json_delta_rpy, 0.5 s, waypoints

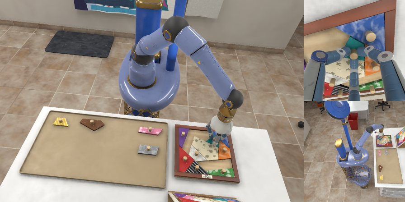R 420 359 946, 0 1 -100, 71 71 1, 14, tips 0 -17 145, 13 7 146, -11 6 146. Base. Camera 1047 68 1788, -70 0 -72, -8 99 7

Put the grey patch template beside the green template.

{"arm": {"position": {"x": 10.3, "y": -18.5, "z": 41.2}, "rotation": {"roll": 7.5, "pitch": -6.2, "yaw": -5.7}, "grip": 0.25, "thumb": {"thumb_x": 0.0, "thumb_y": -9.5, "thumb_z": 0.6}, "index": {"index_x": 9.4, "index_y": 5.5, "index_z": 0.8}, "middle": {"middle_x": -10.6, "middle_y": 6.5, "middle_z": 0.6}}, "base": {"forward": 0.2, "left": 0.1, "turn_left": 0.0}}
